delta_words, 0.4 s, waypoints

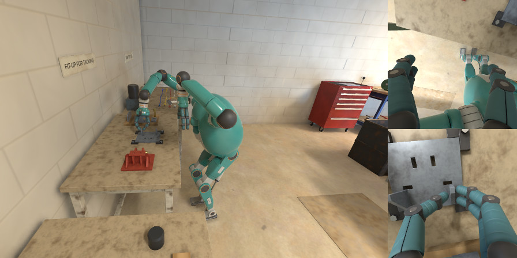R -343 564 1165, -7 96 -26, -100 -9 -4, 13, tips 0 -15 145, 12 15 147, -12 15 147. L -45 395 922, 0 100 0, -31 0 95, 126, tips 0 75 145, 12 -74 147, -12 -74 147. Base. Camera 619, 2 43 90, 100 -5 0

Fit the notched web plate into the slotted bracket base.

R left 18 up 68 away 24 tipaway 2 open 5t500497501i500502500m500502500 L right 0 B500500500
